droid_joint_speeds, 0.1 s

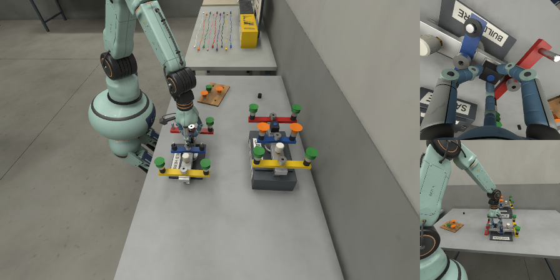R joints 40 17 117 9 39 -137, 307 -272 99, 0 -1 -100, 0 100 -1, 28, tips 0 -22 145, 19 11 146, -19 11 146. Torso joints 246. Base. Camera 455 -877 723, -7 68 -73, 100 7 -3

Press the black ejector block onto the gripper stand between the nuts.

[0.00, 0.04, 0.01, 0.01, -0.04, -0.01, 0.91, 0.000, 0.000, 0.000, 0.000, 0.000, 0.000, 0.000, 0.000, 0.000, 0.000, 0.000, 0.000, 0.00]
